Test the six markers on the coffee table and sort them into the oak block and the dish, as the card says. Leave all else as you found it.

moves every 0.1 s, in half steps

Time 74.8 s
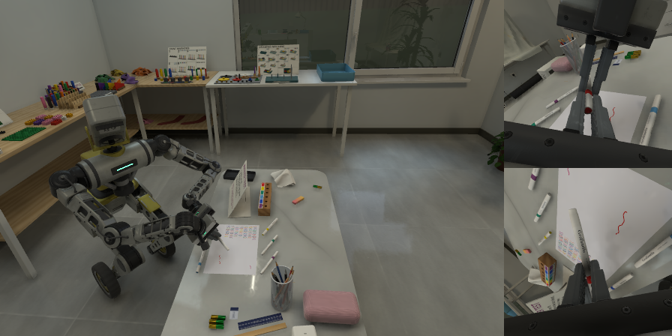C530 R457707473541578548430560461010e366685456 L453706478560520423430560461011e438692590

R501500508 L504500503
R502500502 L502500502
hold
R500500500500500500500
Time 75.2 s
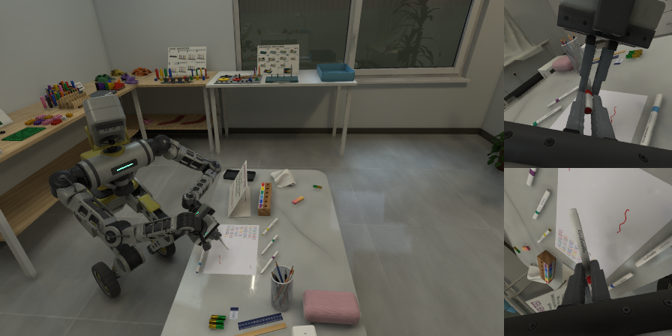C530 R457707474539577550431560461010e367684456 L454706478561521424431561461011e438692590

hold
hold
R500500500500500500519
hold
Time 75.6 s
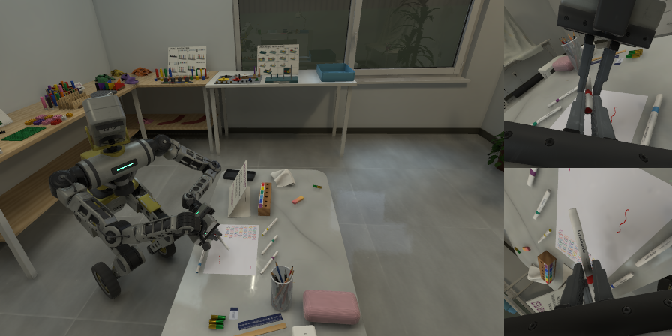C530 R457707474539577550431561461028e367684456 L454706478561520424431561461011e438692590

hold
L500500500
R500498500
R495490495
R490480487 L502498502e506492499
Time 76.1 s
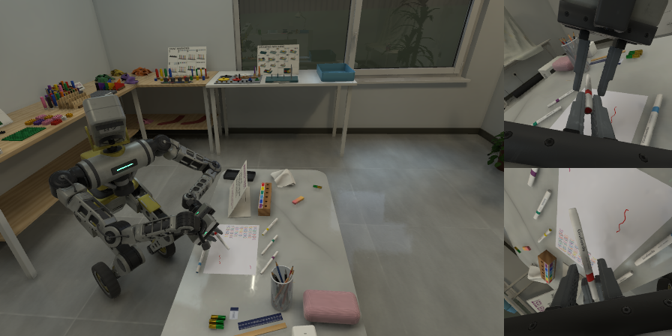C530 R457706473539577550431561461029e367684456 L454706478561520424431561461011e438692590

R485470480 L509492509502500504500
R483466478 L521484520505500507500
R486474484 L543470537512500513500
R493486491 L563458557517498520500
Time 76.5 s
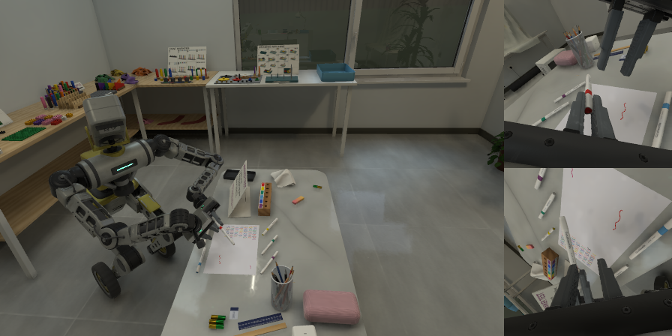C530 R454700469540577550431561461029e366683453 L459702483560527425428558463011e442685595

L573450572521498526500
L576450579524496527500
L573454584524496527500
L569460588524496527500
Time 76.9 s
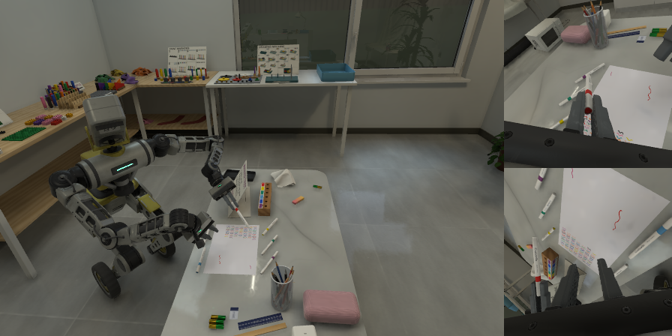C530 R454699469539577550431561461029e365683452 L477690502553553434417548471011e444664609

L568466590522496528500
L562470591522494530500
L558476594524494529500
L554482598526494527500
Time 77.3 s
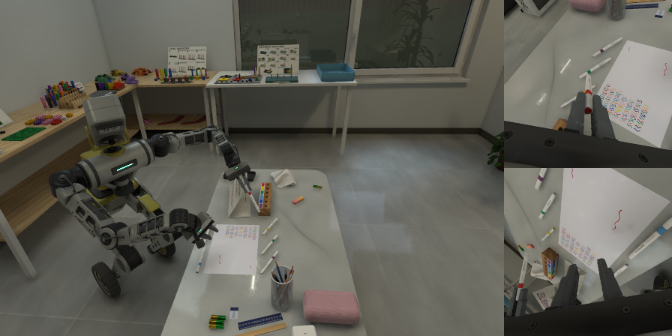C530 R454699469539577550431561461029e365683452 L491684523543573447410534474011e441653618

L553488600525494525500
L549492601523494525500
L545498605525494525500
L543502607525494525500
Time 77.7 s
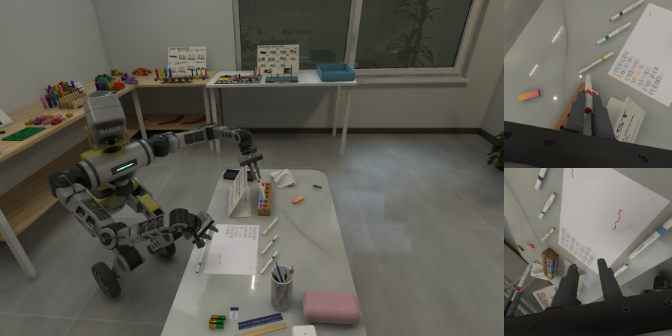C530 R454699469539577550431561461029e366683452 L501682546529589464405521475011e440651619

L540508610527492525500
L536514612527492523500
L534520615527492523500e512494486
L530524615527492523500
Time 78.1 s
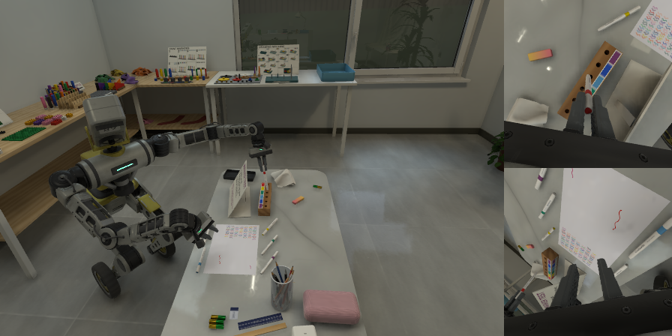C530 R454699469539577550431561461029e366683452 L509685570513598482404508473011e442650617

L526526614527492521500
L521530606527492519500
L516524581522494513500
L513516553515496508500
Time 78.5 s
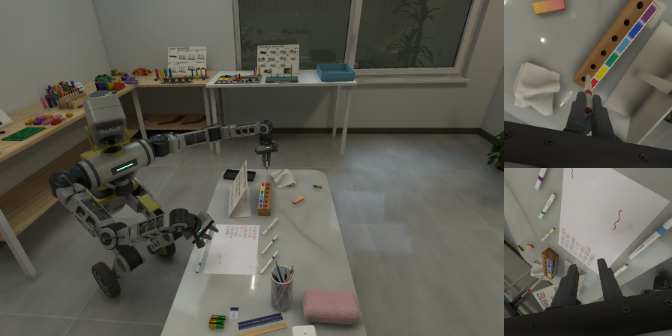C530 R454699469539577550431561461029e366683452 L513690590500600498405500469011e445650612

L507508527
hold
hold
hold
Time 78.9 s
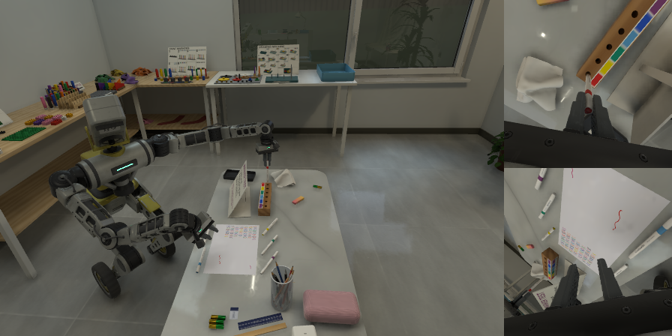C530 R454699469539577550431561461029e366683452 L513691592500600500405500469011e445650611

L500504500
L500508500
L500512500
L500514500
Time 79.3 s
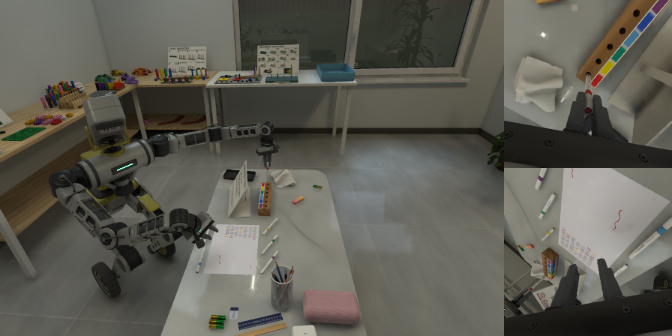C530 R454699469539577550431561461029e366683452 L513693593500600500405500468011e445651611

L500514500
L500512500
L500512500
L500512500
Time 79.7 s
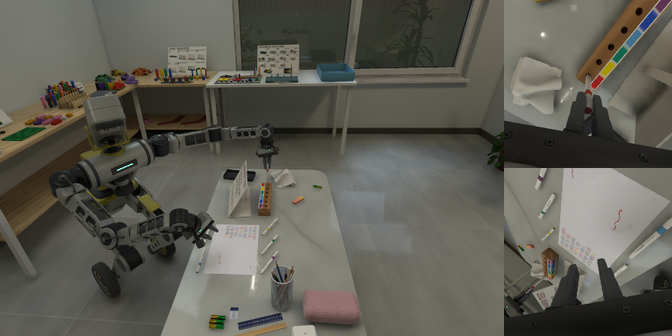C530 R454699469539577550431561461029e366683452 L513696593500600500405500468011e445651612

L500508500
L500504500
hold
hold
hold
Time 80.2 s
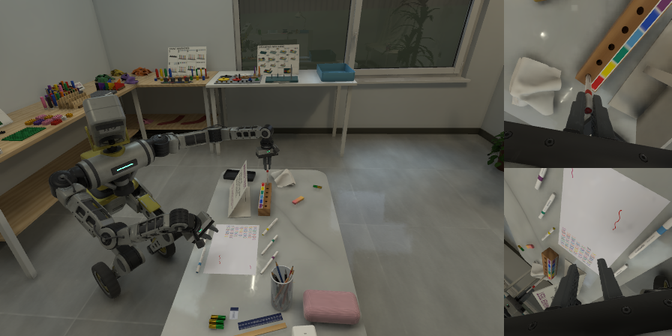C530 R454699469539577550431561461029e366683452 L513697593500600500405500468011e445652612

L500506500
L500512500
L500522500
L500528500
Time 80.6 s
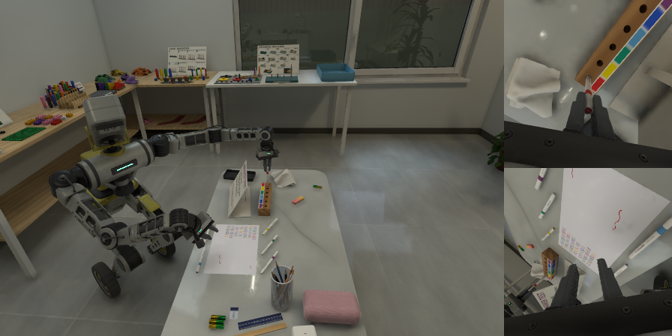C530 R454699469539577550431561461029e366683452 L513700593500600500405500468011e445652612

L500528500
L500524500
L500518500
L500510500500500500512
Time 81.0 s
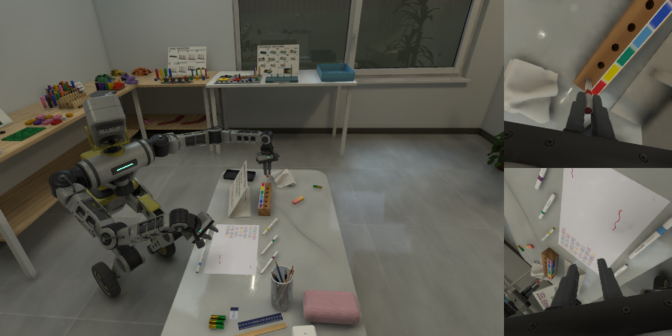C530 R454699469539577550431561461029e366683452 L513705593500600500405500468011e444654612

hold
hold
hold
hold
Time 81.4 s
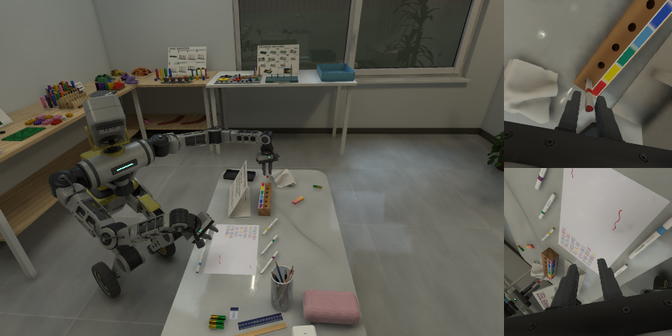C530 R454699469539577550431561461029e366683452 L513705593500600500405500468023e444654612

L500490500
L500476498
R503496508498502502500 L495458493498504498500
R510492519497504506504 L490444481494508497506
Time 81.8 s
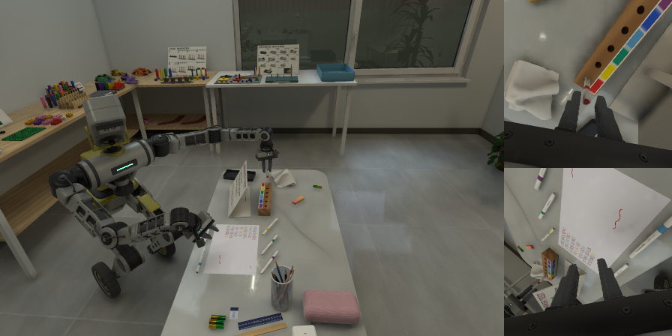C530 R454699470539578549430559461029e366682453 L513698591501600499404500470023e444653613

R523486541496510515500 L475438459485516496500
R532482563493516521500 L460438434477528493500
R534482578487522526500 L450446418470536488500
R528488583485524528500e547434551 L444456406466538484500
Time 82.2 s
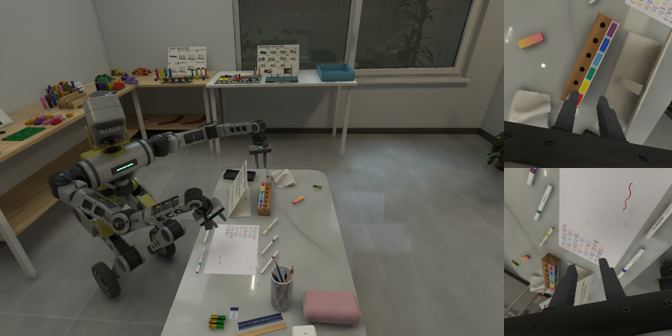C530 R460696482532586541418546466033e375674461 L505687579505598483401503488029e440650619

R516498577485526528500e535438542 L442466402466538482500
R500508566485528526500e527452539 L442476402465538480500
R486520562485526524500e516470532 L442486404467538478500
R473532556483526524500e508486529 L440494405467536474500
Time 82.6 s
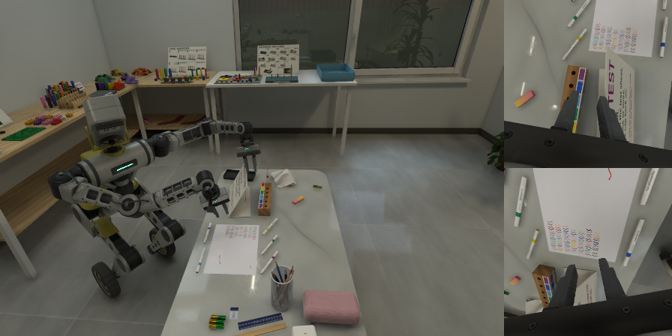C530 R460699499518596523404523482033e381663470 L491681555513588455404522516029e433647627

R458546548483528524500e502502516 L440506403466536472500
R443556543483530522500e497518504 L440514403468534470500
R430566535480528521500e489534495 L442522404470532467500
R425568527482526518500e491534491 L447528412472528467500
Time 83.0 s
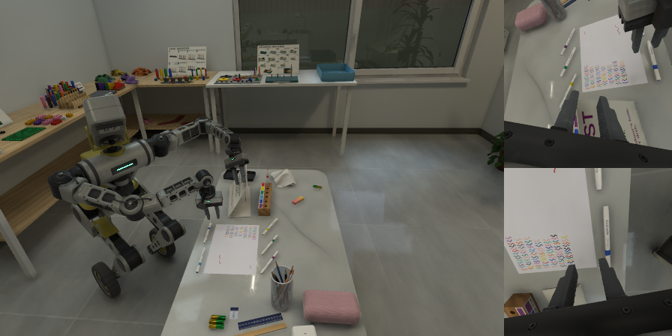C530 R447711508506600506400506501033e381666472 L478684535517572433418549531029e428644631

R440556518486520514500e489526489 L460526436479520474500
R459536509491514509500 L473516459484512484500
R478518505 L487508479491506491500
R494506501 L495504493
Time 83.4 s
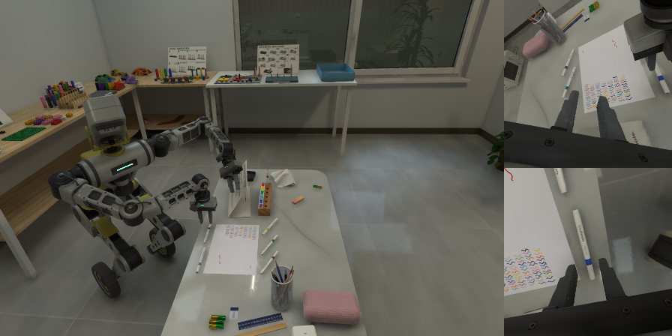C530 R439718510501600500400501509033e379671470 L473687527519563425427560532029e428645631

hold
R500500500
R500502500
R500510500
R502522500
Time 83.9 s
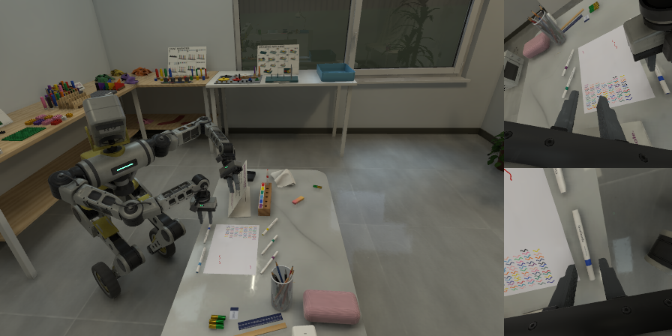C530 R439719510500600500400500509033e379671470 L473688527519563425427560532029e428645631

R504536500
R504546500
R502546498
R502538498
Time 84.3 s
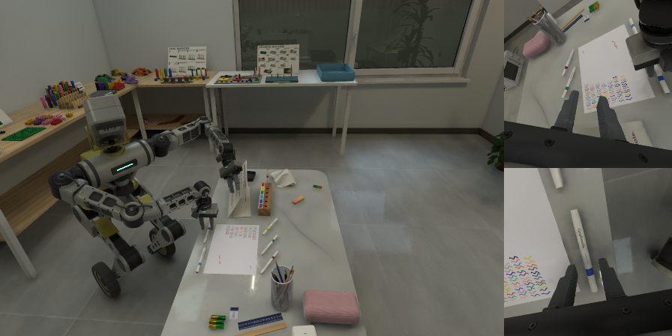C530 R439728509500600500400500509033e378675472 L473688527519563425427560532029e428645631

R502524500500502500500
R500512502
R500506500500500500500
R500504500500500500467
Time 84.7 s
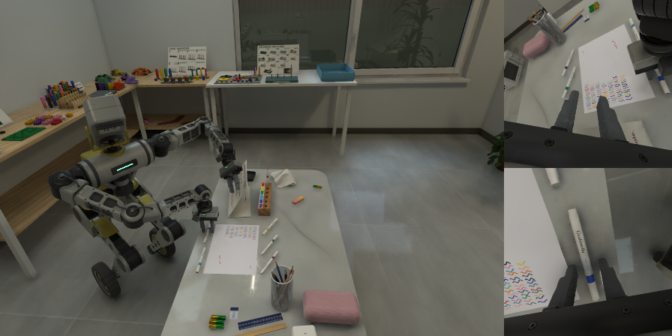C530 R440732509500600500400500510033e377676473 L473688527519563425427560532029e428645631

hold
R500500500
hold
R500498500
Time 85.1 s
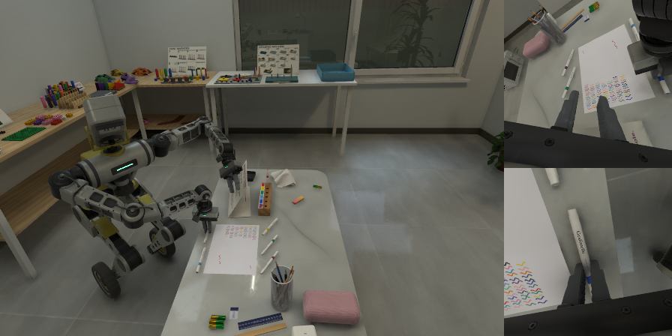C530 R440732509500600500401500510010e377677473 L473688527519563425427560532029e428645631

R500486500
R502472498502500498500 L500500498
R505460489507500491500 L495492491
R509454479514500484500 L490482483
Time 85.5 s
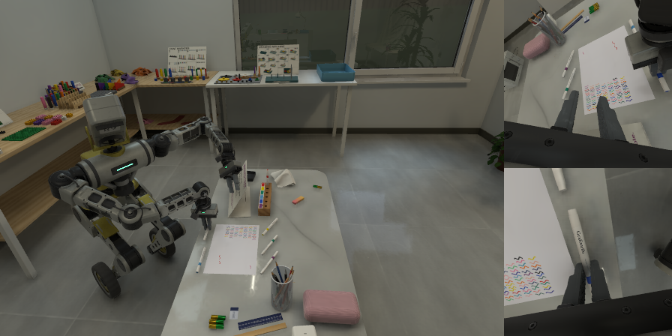C530 R440725508505600504401505510010e377676470 L473686525519563425427560532029e429645631

R518462466525498473500e468510423 L480476470
R527472456534498464500 L475476461
R533478454539500459500 L472486455
R537478457541500457500 L470502453
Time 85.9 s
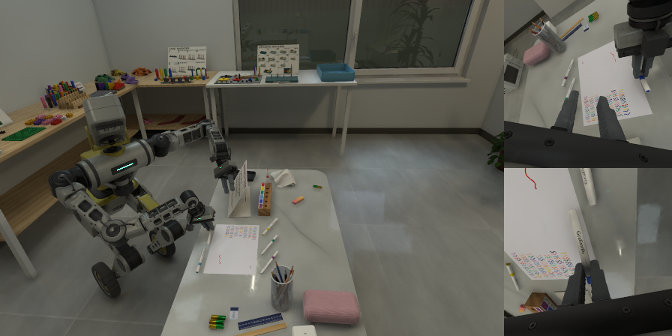C530 R445720500528593525404525513010e367681453 L468683518519563425427560532029e432647627

R543478460539500455500 L470520453
R548476464539500455500 L470538455
R552474467539500455500 L472554455
R551476470535500459500 L473562459e526524465
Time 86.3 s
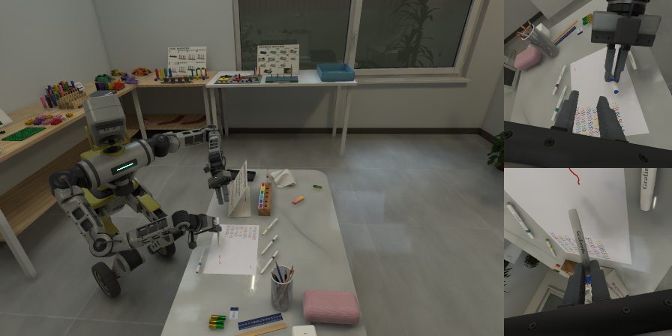C530 R457713491557563552419553525010e357690448 L461692507519563425427560532029e439653620

R539482477526502469500 L480554470e519520472
R528488484517502478500 L487536479500500500500
R515494494 L493522491
hold
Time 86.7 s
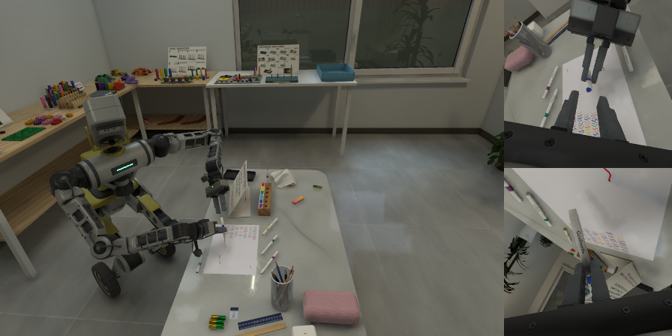C530 R462711488565549557427560532010e355694450 L458699503519563425427560532029e442657616

hold
hold
L501504496
L503508490
L505518479
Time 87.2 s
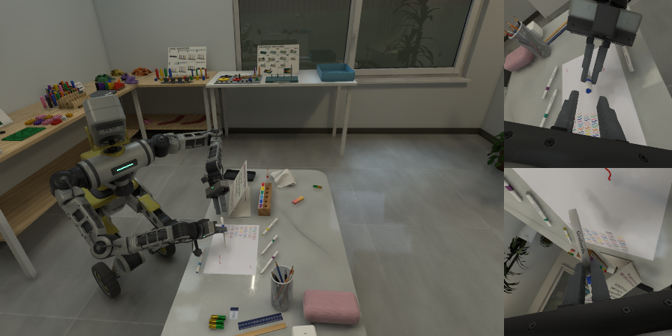C530 R462711488565550557427560532010e355694450 L459700502519563425427560532029e442658615

L508524471
L508526469
L508524471
L505520477
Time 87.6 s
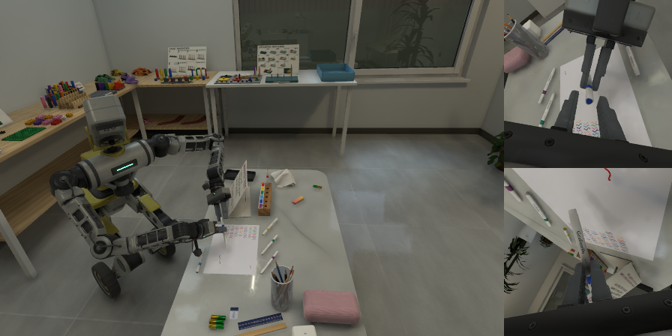C530 R462711488565550557426560532010e355694450 L461705496519563425427560532029e445662609

L502514486
L503508490
L503506492500500500472
hold
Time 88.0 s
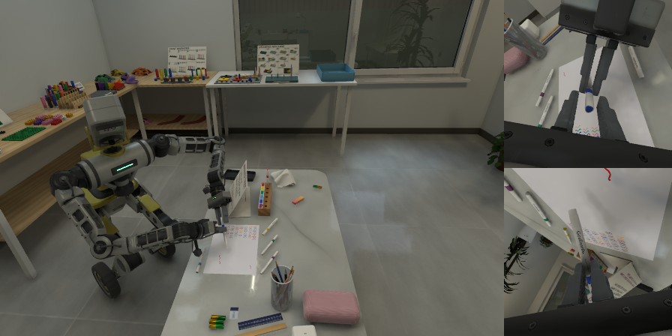C530 R462711488565550557426560532010e355694450 L461708493519563425427560532018e446664606

L500500500
R498498502
hold
R500502498 L500496504
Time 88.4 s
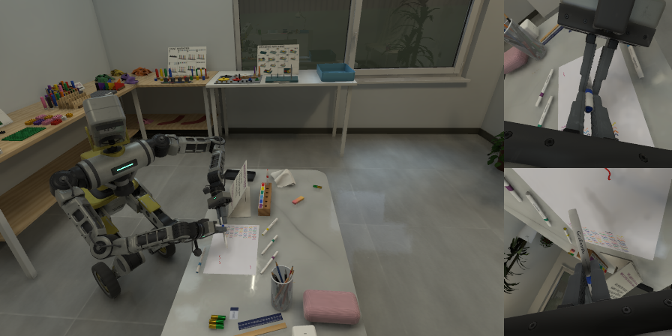C530 R462711488565550557427560532010e355694450 L461708493519563425427560532010e446664606

R501506492 L499494506
R504514481500500500500 L498488514
R505520475498500498500 L495482521
R506516483489496491500 L494488519499496504500
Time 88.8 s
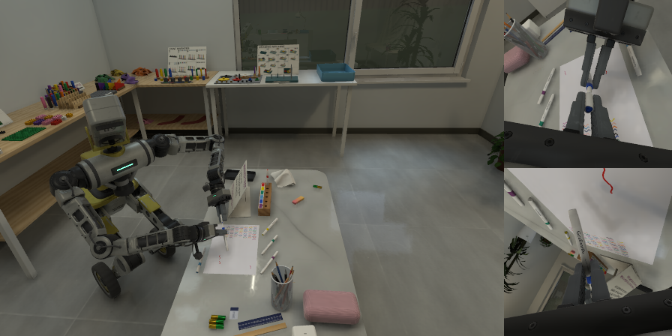C530 R463713486565549557427560531010e355694450 L461705496519563425427560532010e445662609

R504516485478492485500 L496500515499492510500
R503512492456484473500e494494487 L497516510496486521500
R501508496439478461500 L500530504495480527500
R502504502428474458500 L502538502496476531500
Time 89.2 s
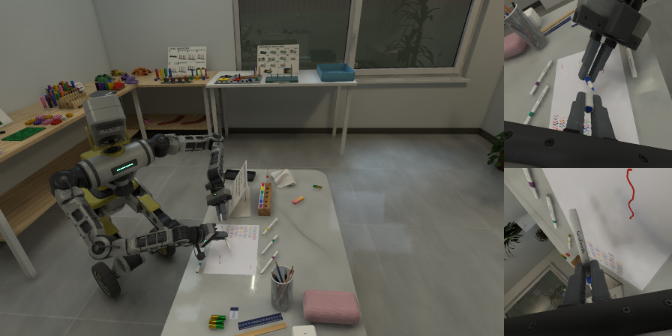C530 R464716484570552549439579502010e354693448 L460708498518564425416550522010e444663610

R500504502423472461500 L502538500496474533500
R500502502421470463500 L502538500496474533500
R500504502419468466500 L502540500496474533500
R500504504418468470500 L504542500496472531500
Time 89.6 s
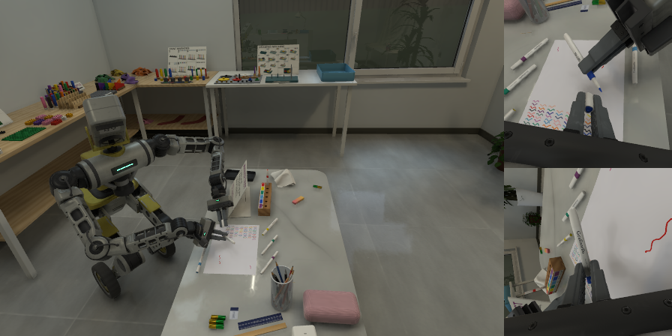C530 R464717484576556533469575442010e353691445 L461717498516566427404527503010e444667609

R500504502418468474500e510476487 L502540500496472531500
R500506502421470480500 L502540500496474531500
R500510502428472485500 L502540500495478527500
R500516502448480490500 L500538500498484518500
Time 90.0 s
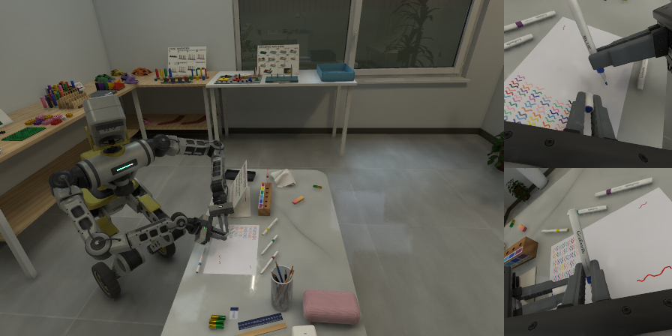C530 R464719485580558516497531405010e355687443 L461726498516567428401505483010e443672607

R500522500471490495500 L500534500499492510500
R502524500488496498500 L500526500499496504500
R502520500 L500518502
R502512500 L500512502
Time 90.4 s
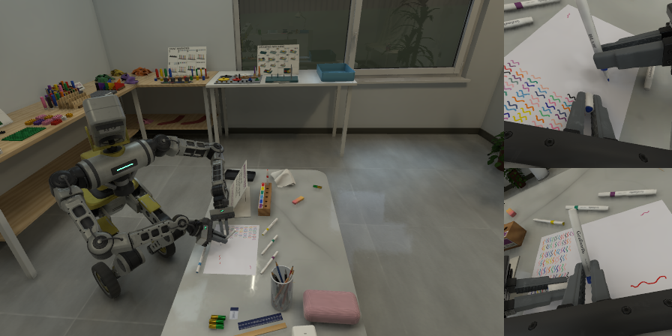C530 R464723485581558512502517402010e356688445 L461731498516567427402500479010e442674606

R502506500
R502504500
L500514502504500501500
hold
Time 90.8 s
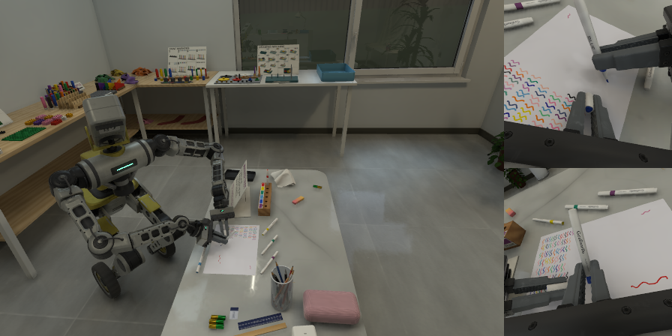C530 R464723485581558512502518402010e356688445 L461731498516567427402500479010e442674606

hold
R495504495
R491504491
R494504487
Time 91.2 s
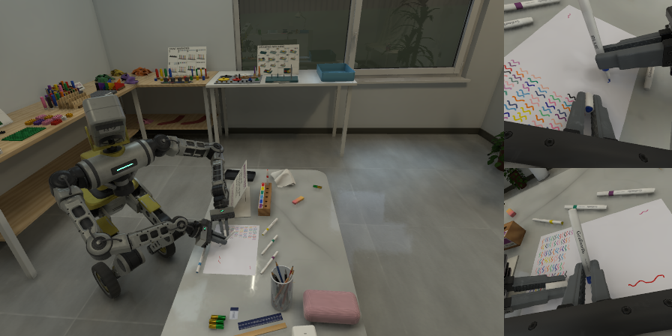C530 R463723484581557513502518402010e355688444 L461731498515567427402500479010e442674606

R502504484
R508504481
R508504481
R498502484
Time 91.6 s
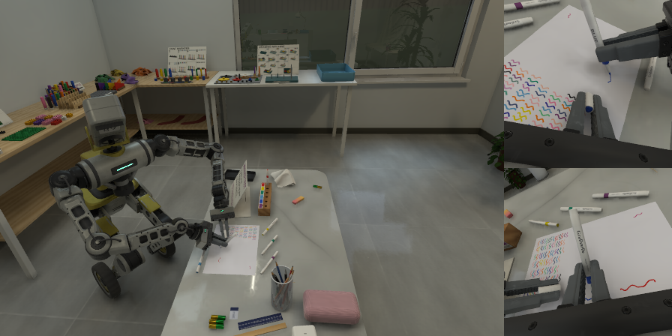C530 R464724481581558513502518402010e355687443 L461731498515567427402500479010e442674606

R490502487
R487502490
R489502489
R496502486
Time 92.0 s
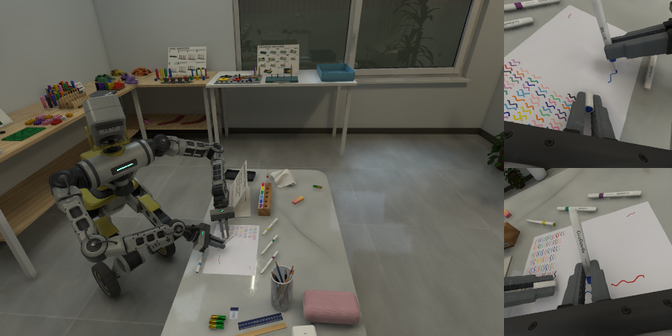C530 R462724478581558512502518402009e352687441 L461731498515567427402500479010e442674606

R504502485
R508502485e505486493
R506502485
R500502486
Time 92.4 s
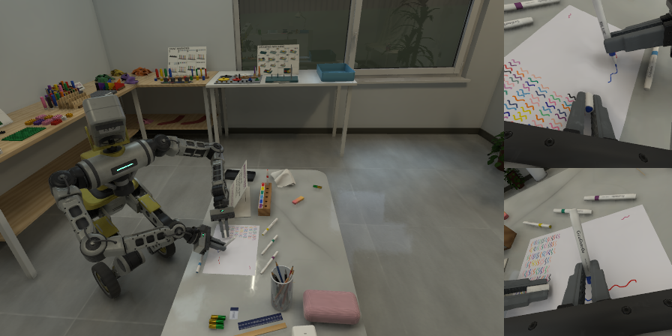C530 R463724475581558512502518402009e353685439 L461731498515567427402500479010e442674606

R493500489 L498512502
R491492493 L498504502
R496484500506502501500 L498494502504502498500
R499476506523508503500 L500478502503508492500
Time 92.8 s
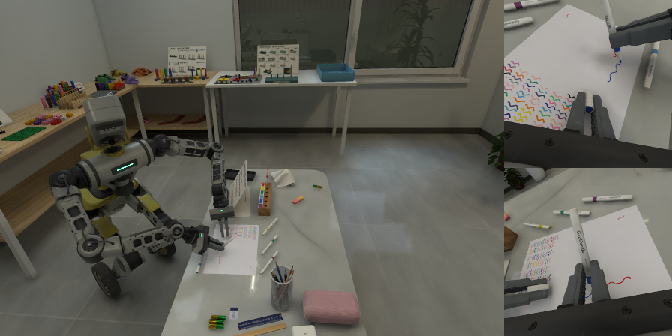C530 R462721474580558513501522402009e351684438 L461730498515568428402502480010e442674607

R499476508541516507500 L500460500502514484500
R501482512562524514500 L498456500503520477500
R504490516579530520500 L498456498505526471500
R504494520586532526500 L498456500504528467500
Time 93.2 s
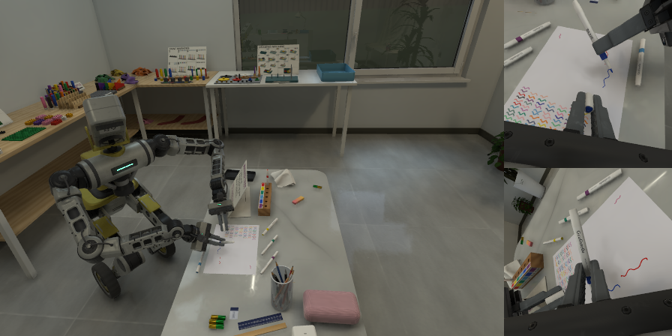C530 R462718476577558527478564427009e351687439 L461720498516567427402520497010e443669608

R504494520586534528500e504516518 L498456500504528465500
R504494518585534534500 L498456500504528465500
R504494516583532538500 L498458500506528467500
R504494518582530540500 L498458500506526467500
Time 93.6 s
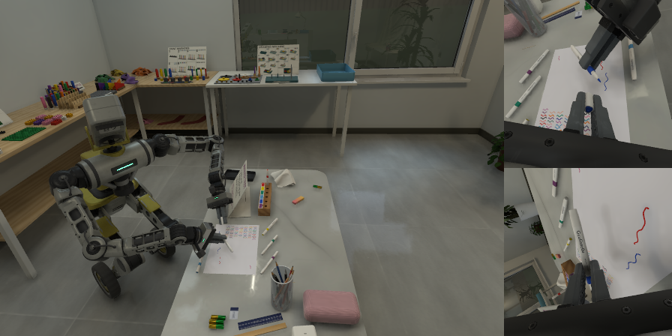C530 R463717480571554545445583487009e352690443 L460710498518565426412544518010e444664610

R504494518578528543500 L498458500504526467500
R500492518563524539500 L500468496503522473500
R500490518546518531500 L499482492504516479500
R500490514526510517500 L501492490502510488500
